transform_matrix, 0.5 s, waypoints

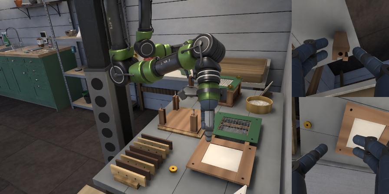R 400 -400 203, 0 0 -100, -8 100 0, 42, tips 0 -31 146, 12 29 147, -12 29 147. L 262 430 75, 0 1 -100, -74 67 0, 41, tips 0 30 145, 12 -29 147, -12 -29 146. Base. Camera 415 -953 565, -31 86 -40, 95 29 -10
right matrix: -0.997 -0.079 0.001 0.400 -0.079 0.997 -0.002 -0.400 -0.001 -0.002 -1.000 0.203; gripper: 0.042; thumb: 0.000 -0.031 0.146; index: 0.012 0.029 0.147; middle: -0.012 0.029 0.147
left matrix: -0.675 -0.738 0.001 0.262 -0.738 0.675 0.006 0.430 -0.005 0.003 -1.000 0.075; gripper: 0.041; thumb: 0.000 0.030 0.145; index: 0.012 -0.029 0.147; middle: -0.012 -0.029 0.146
base: 0.000 0.000 0.000

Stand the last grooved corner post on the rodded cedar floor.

right thumb: 0.000 -0.030 0.146; middle: -0.012 0.028 0.147
left matrix: -0.674 -0.738 0.002 0.262 -0.738 0.674 0.006 0.430 -0.006 0.003 -1.000 0.074; gripper: 0.023; thumb: 0.000 0.022 0.144; index: 0.012 -0.022 0.146; middle: -0.012 -0.023 0.145
